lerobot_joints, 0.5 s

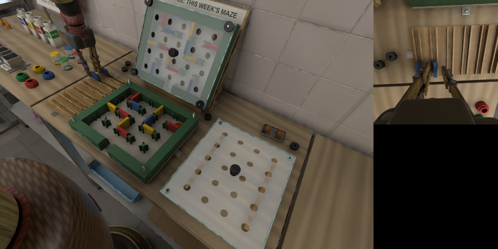R joints -47 43 27 62 0 47 129, 514 523 925, -1 -1 -100, -99 -13 1, 32. Torso joints 332. Base. Camera 220 -294 1453, 51 41 -76, 67 -74 5
{"j1.pos": -47.2, "j2.pos": 43.3, "j3.pos": 27.4, "j4.pos": 62.4, "j5.pos": 0.2, "j6.pos": 47.3, "j7.pos": 129.3, "grip.pos": 24, "t1.pos": 331.5, "forward.pos": 0.0, "left.pos": 0.0, "turn_left.pos": 0.0}

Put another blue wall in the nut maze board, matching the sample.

{"j1.pos": -47.2, "j2.pos": 43.8, "j3.pos": 27.7, "j4.pos": 62.2, "j5.pos": 0.2, "j6.pos": 46.6, "j7.pos": 129.4, "grip.pos": 24, "t1.pos": 331.6, "forward.pos": 0.0, "left.pos": 0.0, "turn_left.pos": 0.0}
